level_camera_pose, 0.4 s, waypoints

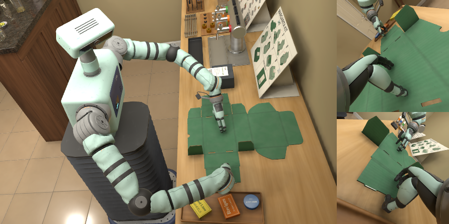R 38 1111 667, 2 100 7, 30 -7 95, 28, tips 13 11 91, 13 67 91, 5 37 62. L 48 1102 959, 1 100 0, -21 0 98, 69, tips 13 1 105, 18 -82 105, 4 -80 105. Base. Camera 1116, -13 71 70, 98 18 0
R509778417502600507530493595028t500500500i500500500m500500500 L512775490501600500479500598069t500500500i500500500m500500500 B500500500

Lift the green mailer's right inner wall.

R510780418503599511530488595029 L512778490500600500479500598073t500502499m500498501
